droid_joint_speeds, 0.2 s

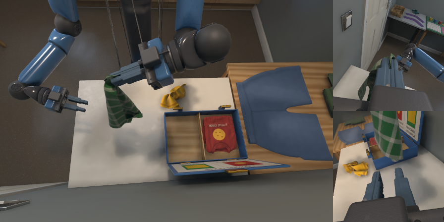R joints 30 11 79 75 -106 -94, 496 -215 271, 23 94 -24, 97 -24 -1, 22. L joints -3 32 113 68 -99 -30, 552 -12 590, 17 -93 -33, -98 -20 8, 2. Torso joints 832. Base. Camera 751 64 947, -31 9 -95, 6 100 7

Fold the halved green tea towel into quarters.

[-0.02, -0.03, 0.02, 0.00, 0.05, 0.00, 0.77, -0.05, -0.15, 0.28, -0.38, 0.23, 0.21, 1.00, 0.000, 0.000, 0.000, 0.00]
